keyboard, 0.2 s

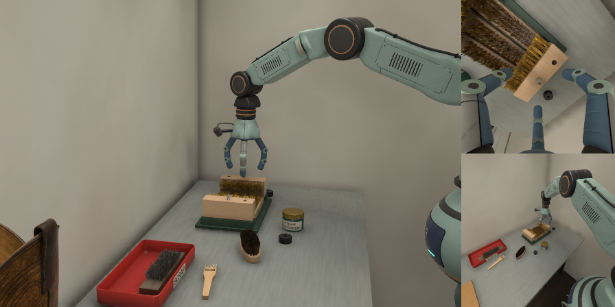R 47 415 1527, -1 100 0, 10 0 99, 90, tips 0 -55 147, 45 26 147, -46 26 147. Base. Camera 529, 0 24 97, 100 -1 0

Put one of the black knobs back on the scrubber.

> d15 r13 w14 q18 x16 thumb 0 3 0 index -5 -4 0 middle 5 -2 0
